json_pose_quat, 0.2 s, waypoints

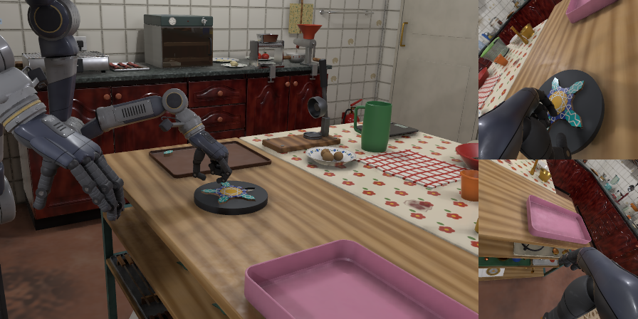R 352 -345 211, 0 0 -100, 100 0 0, 96, tips 15 -12 123, 21 106 124, 4 106 125, -13 107 122, -28 104 102. L 472 219 38, 0 0 -100, -96 29 0, 17, tips 17 -24 106, 17 -70 108, 6 -43 74, -10 -41 65, -21 -39 58. Base. Camera 635 -970 497, -7 95 -31, 100 8 2
{"right": {"position": [0.352, -0.345, 0.211], "rotation": [0.001, -0.707, -0.707, 0.000], "gripper": 0.096, "thumb": [0.015, -0.012, 0.123], "index": [0.021, 0.106, 0.124], "middle": [0.004, 0.106, 0.125], "ring": [-0.013, 0.107, 0.122], "little": [-0.028, 0.104, 0.102]}, "left": {"position": [0.472, 0.219, 0.038], "rotation": [0.002, -0.595, 0.804, 0.000], "gripper": 0.017, "thumb": [0.017, -0.024, 0.106], "index": [0.017, -0.070, 0.108], "middle": [0.006, -0.043, 0.074], "ring": [-0.010, -0.041, 0.065], "little": [-0.021, -0.039, 0.058]}, "base": [0.000, 0.000, 0.000]}

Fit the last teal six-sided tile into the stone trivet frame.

{"right": {"position": [0.352, -0.346, 0.211]}, "left": {"position": [0.445, 0.266, 0.037], "rotation": [-0.002, -0.584, 0.812, 0.001], "little": [-0.021, -0.039, 0.059]}}
